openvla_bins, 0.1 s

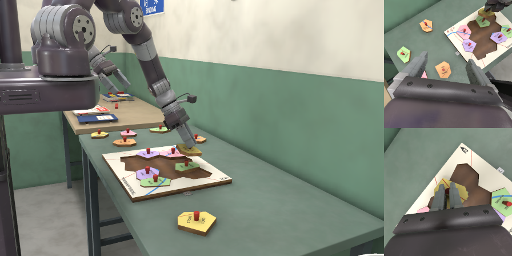R -3 52 1123, 49 87 8, -25 23 -94, 13. L -293 -166 1341, 66 75 9, -29 36 -89, 94. Base. Camera 431, 2 -97 -25

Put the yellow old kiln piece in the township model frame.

124 128 135 126 141 122 1 128 128 128 128 128 128 255 128 128 128
